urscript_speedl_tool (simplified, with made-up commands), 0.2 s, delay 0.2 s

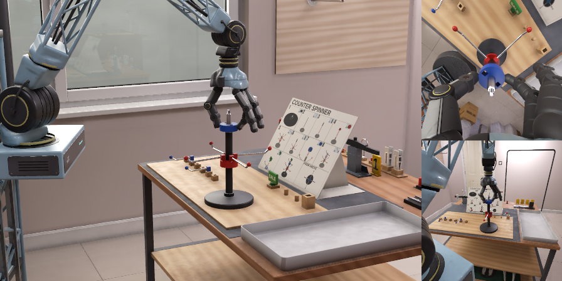R 53 431 2020, 0 100 0, 91 0 -42, 52, tips 0 -39 176, 30 94 176, 0 36 178, -30 96 176. Base. Camera 702, 0 24 97, 100 1 0

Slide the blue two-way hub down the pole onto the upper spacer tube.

speedl(in_tool([-0.001, -0.001, 0.002, -0.01, 0.01, 0.02]), a=5)
rq_move(165)
set_thumb([0.000, -0.033, 0.005])
set_index([0.000, 0.000, 0.000])
set_middle([0.000, 0.045, 0.008])
set_ring([0.000, 0.000, 0.000])
set_base([0.000, 0.000, 0.00])
